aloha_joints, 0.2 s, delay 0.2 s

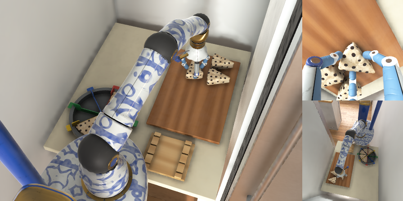R joints 16 62 6 60 -7 58 -28, 651 -136 47, -1 0 -100, 95 32 -1, 52, tips 0 -34 147, 30 18 147, -29 17 147. Torso joints 574. Base. Camera -296 -298 1167, 54 21 -82, 32 -95 -3
[0.275, 1.086, 0.104, 1.051, -0.114, 1.017, -0.496, 0.37, 0.000, -0.034, 0.147, 0.030, 0.018, 0.147, -0.029, 0.017, 0.147, 0.574, 0.000, 0.000, 0.000]

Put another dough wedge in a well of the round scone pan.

[0.275, 1.078, 0.105, 1.052, -0.114, 1.023, -0.497, 0.25, 0.000, -0.028, 0.145, 0.023, 0.012, 0.144, -0.022, 0.013, 0.144, 0.574, 0.000, 0.000, 0.000]
